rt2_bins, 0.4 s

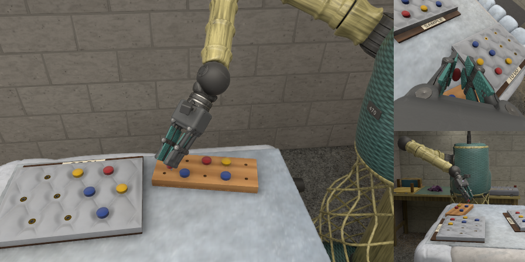R 765 73 144, 54 51 -67, 68 -73 0, 19. Camera 750 689 681, -7 -80 -60, -100 9 0

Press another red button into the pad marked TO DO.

0 202 151 127 128 129 97 254
